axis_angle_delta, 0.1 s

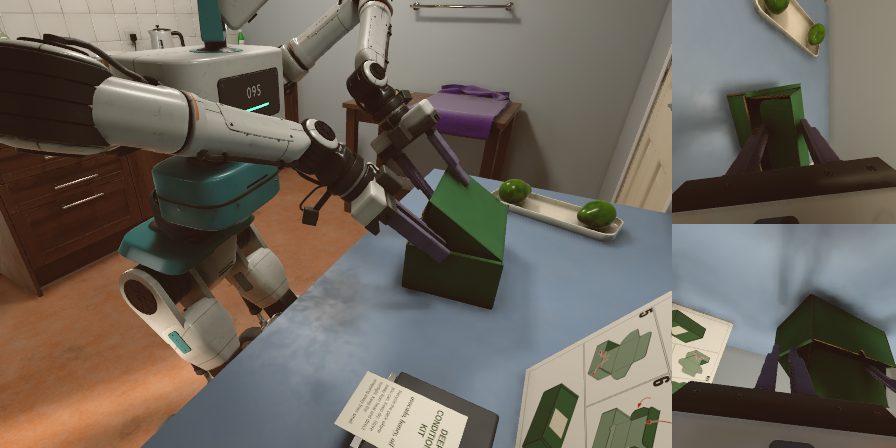R 555 -120 107, 72 29 -63, -36 93 1, 17. L 540 61 135, 69 0 -72, 72 -1 69, 61. Base. Camera 610 -674 438, -34 81 -48, 92 39 1

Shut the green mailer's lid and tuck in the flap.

right position: -0.1 0.1 -0.7; rotation: -0.56 0.82 -0.06 0.9; gripper: 1.8
left position: -0.4 0.0 -0.5; rotation: 0.03 0.99 -0.10 5.2; gripper: 6.0
base: 0.0 0.0 0.0
